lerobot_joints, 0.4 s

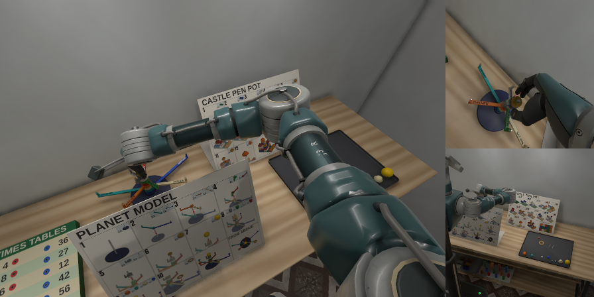R joints 78 23 -99 95 42 -61 71, 575 52 147, -1 -1 -100, 96 27 -1, 33, tips 14 22 124, 24 71 125, 6 70 125, -10 40 61, -22 39 56. Torso joints 748. Base. Head -24 50. Camera 125 -34 705, 59 -26 -77, -41 -91 0
{"j1.pos": 78.0, "j2.pos": 23.3, "j3.pos": -99.3, "j4.pos": 95.0, "j5.pos": 42.0, "j6.pos": -61.5, "j7.pos": 71.1, "grip.pos": 35, "thumb_x.pos": 14.0, "thumb_y.pos": 22.3, "thumb_z.pos": 123.7, "index_x.pos": 23.5, "index_y.pos": 70.8, "index_z.pos": 125.2, "middle_x.pos": 6.3, "middle_y.pos": 70.2, "middle_z.pos": 125.0, "ring_x.pos": -9.9, "ring_y.pos": 40.4, "ring_z.pos": 60.9, "little_x.pos": -21.5, "little_y.pos": 39.5, "little_z.pos": 55.8, "t1.pos": 748.5, "forward.pos": 0.0, "left.pos": 0.0, "turn_left.pos": 0.0, "pan.pos": -24.0, "tilt.pos": 49.9}

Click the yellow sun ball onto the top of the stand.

{"j1.pos": 78.8, "j2.pos": 23.6, "j3.pos": -98.8, "j4.pos": 95.7, "j5.pos": 42.9, "j6.pos": -62.1, "j7.pos": 70.7, "grip.pos": 43, "thumb_x.pos": 15.4, "thumb_y.pos": 18.5, "thumb_z.pos": 123.8, "index_x.pos": 23.6, "index_y.pos": 75.2, "index_z.pos": 124.9, "middle_x.pos": 6.2, "middle_y.pos": 76.0, "middle_z.pos": 125.0, "ring_x.pos": -9.9, "ring_y.pos": 40.1, "ring_z.pos": 65.6, "little_x.pos": -21.4, "little_y.pos": 38.9, "little_z.pos": 59.4, "t1.pos": 748.6, "forward.pos": -0.1, "left.pos": 0.1, "turn_left.pos": 0.0, "pan.pos": -24.0, "tilt.pos": 49.9}
